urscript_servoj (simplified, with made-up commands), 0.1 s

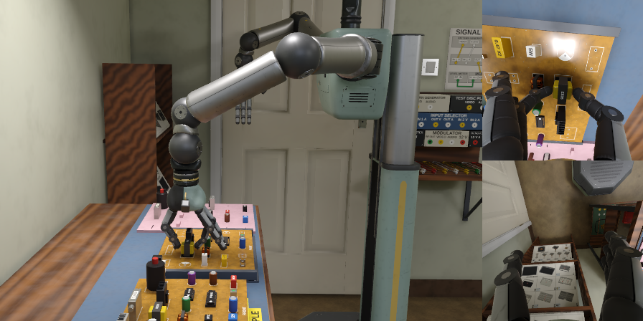R joints -18 119 14 128 -69 18 49, 390 -395 1023, 0 0 -100, 0 100 0, 126, tips 0 -75 145, 23 74 147, 0 74 147, -23 74 147. L joints 94 58 -125 76 -60 10 -70, 530 495 816, -1 0 -100, 100 1 -1, 32, tips 0 25 145, 23 -87 141, 0 -24 146, -23 -82 143. Torso joints 748. Base. Camera 410 1599 1237, -1 -98 -19, -100 0 1
right: servoj([-0.3084, 2.0705, 0.2530, 2.2282, -1.1972, 0.3148, 0.8593])
right: rq_move(0)
right: set_thumb([0.000, -0.075, 0.145])
right: set_index([0.023, 0.074, 0.147])
right: set_middle([0.000, 0.074, 0.147])
right: set_ring([-0.023, 0.074, 0.147])
left: servoj([1.6478, 1.0078, -2.1802, 1.3240, -1.0543, 0.1724, -1.2180])
left: rq_move(190)
left: set_thumb([0.000, 0.025, 0.145])
left: set_index([0.023, -0.087, 0.141])
left: set_middle([0.000, -0.024, 0.146])
left: set_ring([-0.023, -0.082, 0.143])
set_torso([0.748])
set_base([0.000, 0.000, 0.0000])

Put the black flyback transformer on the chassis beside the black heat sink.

left: servoj([1.6554, 1.0128, -2.1793, 1.3288, -1.0619, 0.1719, -1.2199])
left: rq_move(180)
left: set_thumb([0.000, 0.028, 0.145])
left: set_index([0.023, -0.092, 0.137])
left: set_middle([0.000, -0.026, 0.146])
left: set_ring([-0.023, -0.091, 0.138])
set_base([0.000, 0.000, -0.0005])
